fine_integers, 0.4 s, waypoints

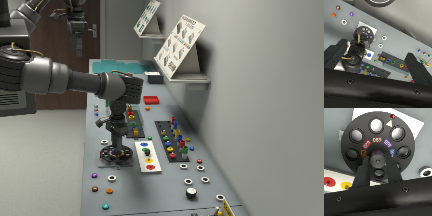R 467 -20 69, 0 0 -100, -34 94 0, 26. L 313 53 503, 0 0 -100, 0 100 0, 110. Base. Camera 88 -1243 808, 40 83 -39, 91 -41 7
46717,-2049,6877,-5392,30934,27,2641,31267,5270,50298,7,-31413,19,11000,0,0,0

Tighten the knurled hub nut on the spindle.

46672,-2076,7028,-10567,29573,16,3741,31235,5194,50302,0,-31413,9,11000,-11,-1,0
